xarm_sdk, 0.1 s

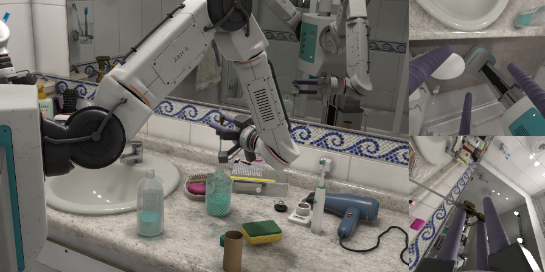R 452 -632 1141, 96 28 -2, -27 94 18, 37. L 566 -95 1138, -22 -21 -95, -54 -79 30, 116. Camera -753 -169 1551, 89 -31 -33, -32 -95 4
right.set_servo_cartesian([452.1, -631.9, 1141.0, 95.9, 79.4, 112.1])
right.set_gripper_position(271)
left.set_servo_cartesian([565.9, -94.5, 1137.9, 162.4, 3.6, -35.5])
left.set_gripper_position(850)

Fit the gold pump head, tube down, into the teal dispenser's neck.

right.set_servo_cartesian([451.7, -632.0, 1118.9, 96.2, 79.4, 112.4])
right.set_gripper_position(244)
left.set_servo_cartesian([565.9, -94.7, 1137.9, 162.4, 3.6, -35.6])
